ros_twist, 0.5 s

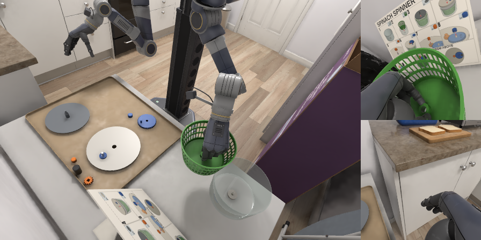R 448 -198 159, 33 38 -86, 67 -74 -7, 96, tips 15 -12 123, 21 106 124, 4 106 125, -13 107 122, -28 104 102. L 428 554 168, 0 -1 -100, -81 -58 1, 7, tips 16 -31 124, 15 -62 125, 6 -45 63, -10 -43 56, -22 -42 51. Base. Camera 786 674 726, -55 -37 -75, -68 72 14

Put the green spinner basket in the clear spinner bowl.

right_twist: {linear: {x: 0.000, y: 0.000, z: 0.000}, angular: {x: 0.00, y: 0.00, z: 0.00}}
right_gripper: {position: 0.096}
right_thumb: {thumb_x: 0.000, thumb_y: 0.000, thumb_z: 0.000}
right_index: {index_x: 0.000, index_y: 0.000, index_z: 0.000}
right_middle: {middle_x: 0.000, middle_y: 0.000, middle_z: 0.000}
right_ring: {ring_x: 0.000, ring_y: 0.000, ring_z: 0.000}
right_little: {little_x: 0.000, little_y: 0.000, little_z: 0.000}
left_twist: {linear: {x: -0.086, y: 0.209, z: -0.013}, angular: {x: 0.00, y: -0.01, z: 0.46}}
left_gripper: {position: 0.000}
left_thumb: {thumb_x: 0.000, thumb_y: 0.000, thumb_z: 0.000}
left_index: {index_x: 0.000, index_y: 0.000, index_z: 0.000}
left_middle: {middle_x: 0.000, middle_y: 0.000, middle_z: 0.000}
left_ring: {ring_x: 0.000, ring_y: 0.000, ring_z: 0.000}
left_little: {little_x: 0.000, little_y: 0.000, little_z: 0.000}
cmd_vel: {linear: {x: 0.000, y: 0.000}, angular: {z: 0.000}}
